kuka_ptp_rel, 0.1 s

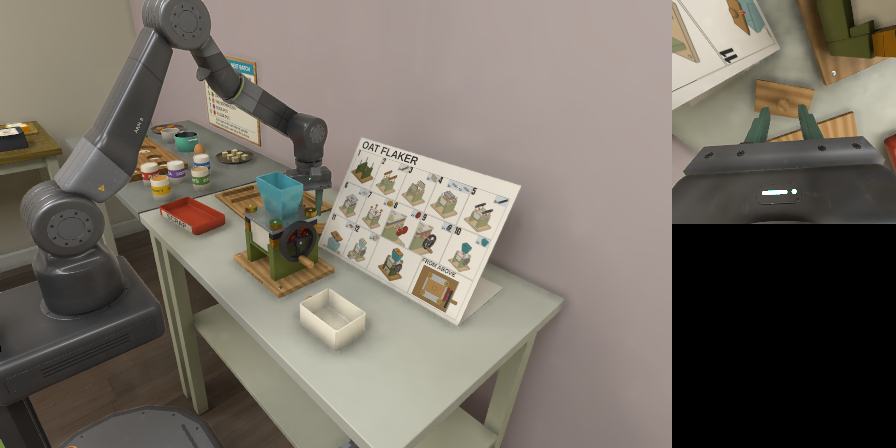R joints -1 46 79 0 55 112, 605 -57 921, 0 0 -100, -93 36 0, 40. Torso joints 477. Base. Camera -20 -872 1431, 59 66 -47, 76 -65 2

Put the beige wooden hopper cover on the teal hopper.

PTP_REL {A1 0.00, A2 0.34, A3 0.12, A4 0.00, A5 -0.45, A6 0.00}
